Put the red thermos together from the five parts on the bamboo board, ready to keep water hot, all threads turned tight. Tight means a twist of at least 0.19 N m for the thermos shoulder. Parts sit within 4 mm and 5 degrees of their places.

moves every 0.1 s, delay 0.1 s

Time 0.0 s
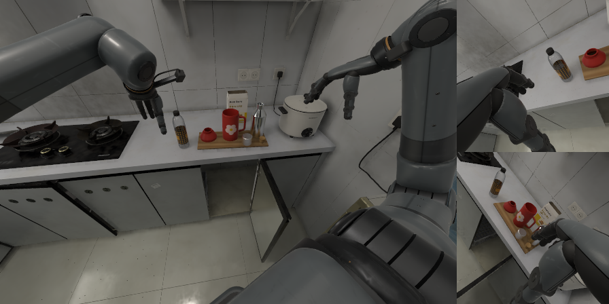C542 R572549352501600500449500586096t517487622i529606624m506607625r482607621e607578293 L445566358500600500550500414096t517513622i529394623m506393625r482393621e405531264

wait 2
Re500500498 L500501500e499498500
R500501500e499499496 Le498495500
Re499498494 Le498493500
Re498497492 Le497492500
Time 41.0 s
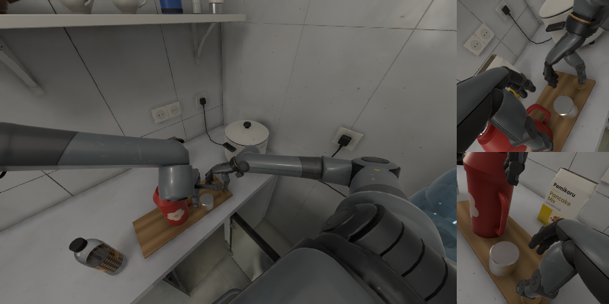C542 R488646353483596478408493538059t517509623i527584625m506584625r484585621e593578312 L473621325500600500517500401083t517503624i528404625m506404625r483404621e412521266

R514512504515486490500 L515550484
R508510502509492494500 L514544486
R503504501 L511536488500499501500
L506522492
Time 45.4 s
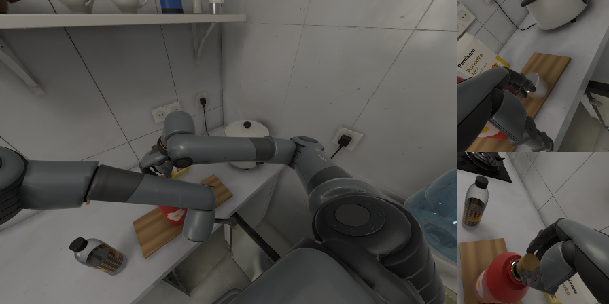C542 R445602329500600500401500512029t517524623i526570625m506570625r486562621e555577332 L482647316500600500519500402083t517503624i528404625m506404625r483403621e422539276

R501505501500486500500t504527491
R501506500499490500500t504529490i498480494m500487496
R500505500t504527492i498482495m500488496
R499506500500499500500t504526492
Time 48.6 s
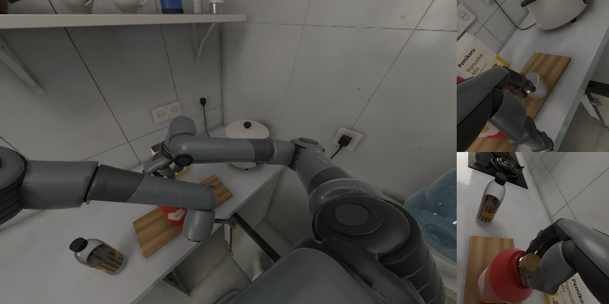C542 R445608329500600500400500496029t516524623i525568625m506570625r486562621e556578331 L482647316500600500519500402083t517503624i528404625m506404625r483403621e422539276

Rt505538485i498477492m500485495 Le489513497
L500501499e480526494
Le477530491
Re499501500 L499501499e479531490
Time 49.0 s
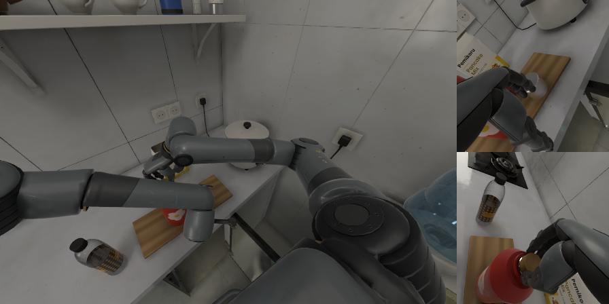C542 R445609329500600500400500496029t516524623i525568625m506570625r486562621e556578331 L482648316500600500519500402083t517503624i528404625m506404625r483403621e417545274

Rt505535487i498479493m500486495 Le482531489
Rt504525493i499485496m500490497 L501499499e486526490
Rt501507498i500496499m500497499 L508493495e496510497
R500498499t500499500i500501500m500501500r500501500 L515484492e506495504
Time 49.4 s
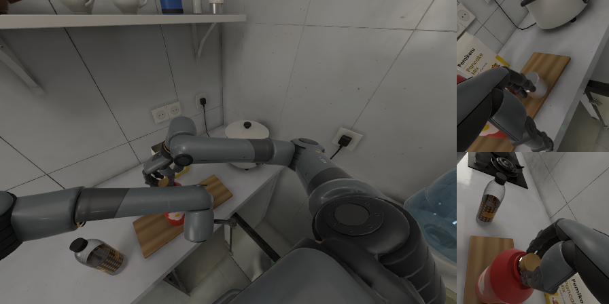C542 R445608329500600500400500496029t516524623i525568625m506570625r486562621e556578331 L482647315500600500519500402083t517503624i528404625m506404625r483403621e410557270

Rt500499500i500501500r500502500 L524475490e512490508
R502496500t500499500i500502500m500502500r500503500 L525473494
R504487501500501500500t500499500i500502500m500502500r500503500 L511484512
R509478503500502500500t500495500i501506500m500506500r499508500 L492497532
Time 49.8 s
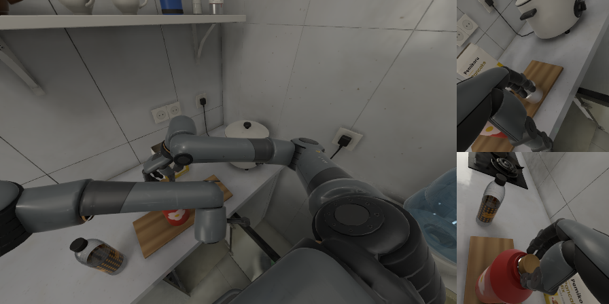C542 R445607329500600500400500496035t516521623i526571625m506572625r486564621e556578331 L491637313500600500518500402083t517503624i528404625m506404625r483403621e413554273

R522476508500504500500t500490500i501511500m500510500r499515500 L481508540
R535478512499506500500t501488500i501513500m500512500r499513501 L477514540
R544480514499507500500i501509500m500507499r499513500 L477515539e494512496
R546481514500507500500r499508500 L478515536e493521494
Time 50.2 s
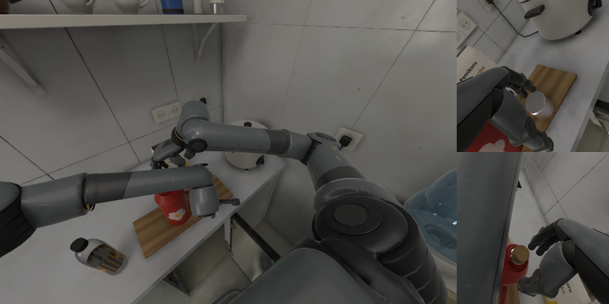C542 R456597332500600500400500503056t517511623i527583625m506584625r485579621e565573330 L484641330500600499519500402083t517503624i528404625m506404625r483403621e414555272

R545481514500506500500t500499500i500501500 L483516526500500500500e496522495
R544481514499506499500 L488515516
R544482515499507499500 L494509508
R545482515500507500500 L498503502
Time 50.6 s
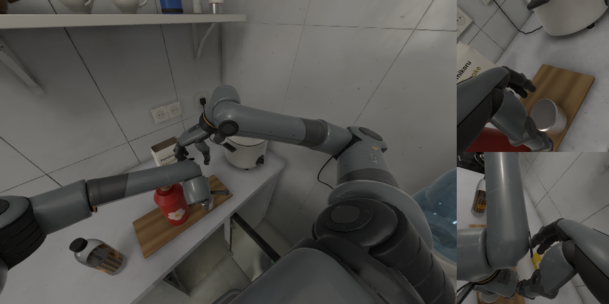C542 R475589339500600500401500512060t517508623i527585625m506585624r484585621e583564324 L477647340500600499519499402083t517503624i528404625m506404625r483403621e412562271

R546482514500507500500
R544482514500507500500
R535485511500506499500
R525489508499504499500
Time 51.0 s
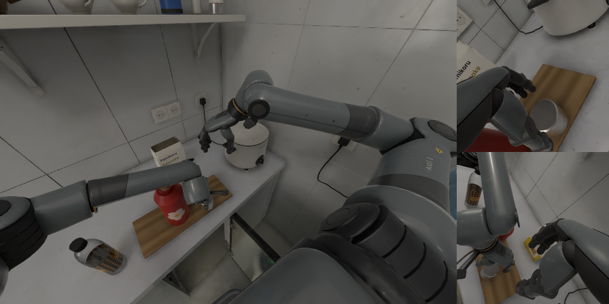C542 R494581345499600501402499522060t517508623i527585625m506585624r484585621e598551311 L477647340500600500518500402083t517503624i528404625m506404625r483403621e412562271

R513495505
R504499503
hold
hold
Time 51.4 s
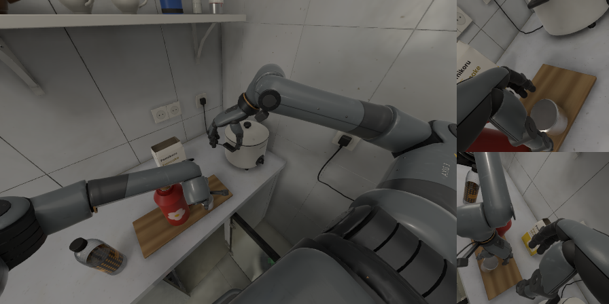C542 R499579346500600500403500524060t517508623i527585625m506585624r484585621e602550306 L477647340500600499519500402083t517503624i528404625m506404625r483403621e412562271

hold
hold
L501500500
L501500501
hold
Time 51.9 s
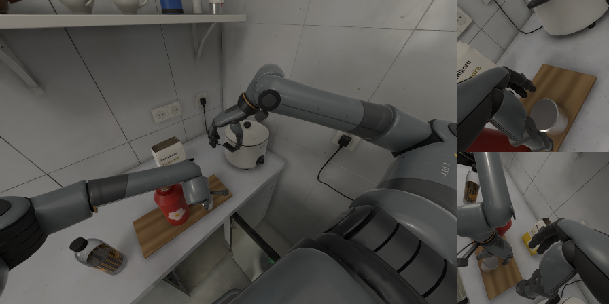C542 R499579346500600500403500525060t517508623i527585625m506585624r484585621e602550306 L477647340500600500519500402083t517503624i528404625m506404625r483403621e412562271

hold
hold
L501500501
hold
L501500501
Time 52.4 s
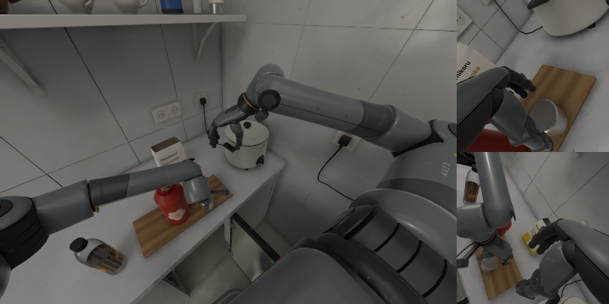C542 R499579346500600500403500525060t517508623i527585625m506585624r484585621e602550306 L477647341500600500519500402083t517503624i528404625m506404625r483403621e412563271

hold
hold
hold
L500513500t500495500i500505500m500505500r500504500
L500525500t500489500i499510500m500511500r501510500
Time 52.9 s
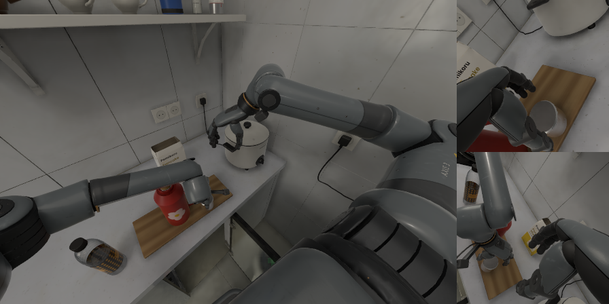C542 R499579346500600500403500525060t517508623i527585625m506585624r484585621e602550306 L477647341500600500519500402083t517503624i528404625m506404625r483403621e413563271

L500525499t500489500i499511500m500512500r501511500
L500515500t500489500i499511500m500512500r501511500
L499508499t499500500i500499500m500501500
Lt500495500i500502500m500501500r501506500
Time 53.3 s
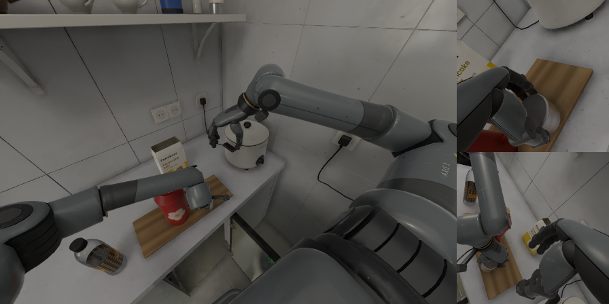C542 R499579346500600500403500525060t517508623i527585625m506585624r484585621e602550306 L477656341500600499519499402059t517492624i527416625m506416625r484415621e415567271

Lt501487499i500506499m500503499
Lt501479498i499512499m500506499
Lt501482498m500506499
L500498500t501481497i499513499m500509499r500504500
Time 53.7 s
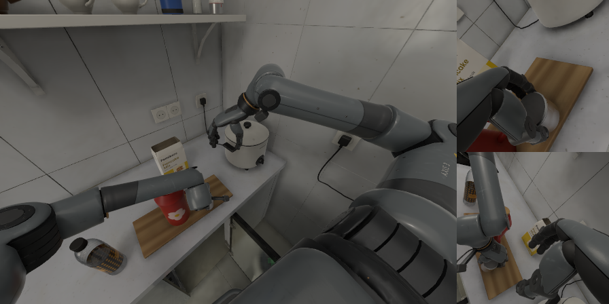C542 R499579346500600500403500525060t517508623i527585625m506585624r484585621e602550306 L477657340500600499519499402054t517488624i527417625m506417624r485421621e415568272

L501491500
L502481498
L503469495
L505459491
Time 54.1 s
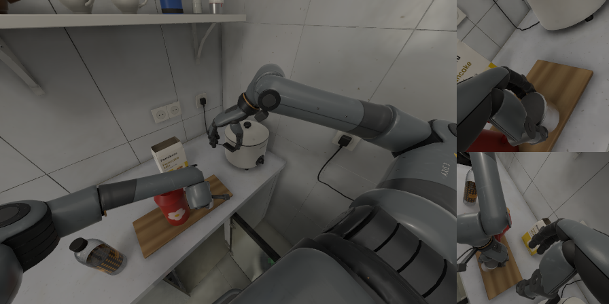C542 R499579346500600500403500525060t517508623i527585625m506585624r484585621e602550306 L478653340500600500519500402053t516488623i527418625m506418625r485424621e414566272

L507452489
L508450489
L508449489e492476497
L508450488
